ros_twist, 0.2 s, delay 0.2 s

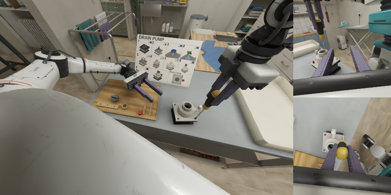R 453 -56 234, 0 0 -100, -84 -54 0, 29. L 400 156 164, -26 -96 -5, -96 27 0, 50. Base. Head 32 52. Camera 133 40 526, 52 32 -79, 53 -85 0

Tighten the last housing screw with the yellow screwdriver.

right_twist: {linear: {x: -0.004, y: -0.001, z: 0.000}, angular: {x: 0.01, y: 0.00, z: -2.26}}
right_gripper: {position: 0.019}
left_twist: {linear: {x: 0.000, y: 0.000, z: 0.000}, angular: {x: 0.00, y: 0.00, z: 0.00}}
left_gripper: {position: 0.050}
cmd_vel: {linear: {x: 0.000, y: 0.000}, angular: {z: 0.00}}
head: {pan: 0.00, tilt: 0.00}
